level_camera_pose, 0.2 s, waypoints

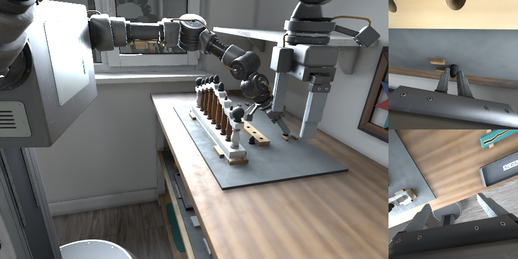R 172 152 410, 0 100 0, 8 0 -100, 110. L 350 372 864, 64 77 0, -1 0 100, 19. Base. Camera 1187, 1 41 91, 100 -3 0
R543538353500600500508500400110 L587593466564577500499500600019 B500500500

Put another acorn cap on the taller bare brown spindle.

L587593466564577500499500600000
